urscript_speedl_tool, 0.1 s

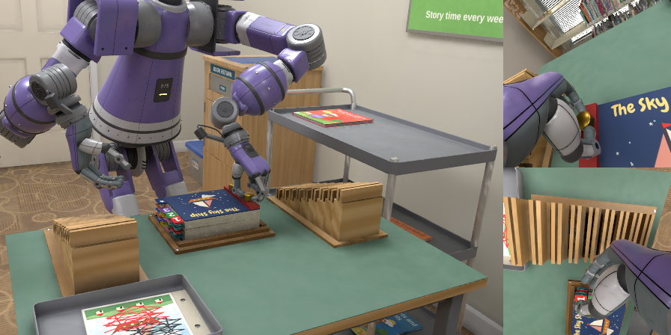R -257 357 1011, 91 42 -5, -42 91 2, 28, tips 15 26 125, 21 68 126, 4 69 125, -12 69 121. L 14 464 1157, 1 100 0, -75 0 66, 12, tips 18 -28 107, 17 -65 108, 7 -45 63, -11 -43 56. Base. Camera 538, 1 31 95, 100 -4 0

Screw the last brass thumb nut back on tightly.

speedl(in_tool([0.000, 0.000, 0.000, 0.00, 0.00, 0.00]), a=5) # right
rq_move(180) # right
set_thumb([0.000, 0.000, 0.000]) # right
set_index([0.000, 0.000, 0.000]) # right
set_middle([0.000, 0.000, 0.000]) # right
set_ring([0.000, 0.000, 0.000]) # right
speedl(in_tool([0.000, 0.000, 0.000, 0.01, 0.04, -1.96]), a=5) # left
rq_move(216) # left
set_thumb([0.001, 0.023, 0.002]) # left
set_index([-0.001, -0.017, 0.002]) # left
set_middle([0.000, 0.000, 0.000]) # left
set_ring([0.000, 0.000, 0.000]) # left
set_base([0.000, 0.000, 0.00])
